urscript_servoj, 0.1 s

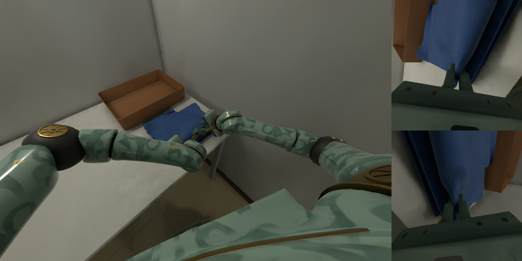R joints 34 48 -49 116 41 -69 -39, 527 -210 63, 68 19 -71, 62 36 69, 11. L joints 85 -5 -115 97 74 -115 89, 456 -43 62, 69 15 -71, -62 -39 -68, 11. Torso joints 321. Base. Head -20 52. Camera 144 -26 550, 58 -21 -78, -34 -94 0
servoj([0.6008, 0.8384, -0.8524, 2.0182, 0.7231, -1.2031, -0.6800]) # right
rq_move(230) # right
servoj([1.4911, -0.0912, -2.0036, 1.6910, 1.3002, -2.0134, 1.5503]) # left
rq_move(230) # left
set_torso([0.321])
set_base([0.000, 0.000, 0.0000])
set_head([-0.3520, 0.9004])

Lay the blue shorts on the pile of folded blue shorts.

servoj([0.6027, 0.8385, -0.8522, 2.0173, 0.7260, -1.2036, -0.6811]) # right
rq_move(177) # right
servoj([1.4919, -0.0910, -2.0022, 1.6901, 1.3010, -2.0125, 1.5479]) # left
rq_move(176) # left
set_base([0.000, 0.000, 0.0003])
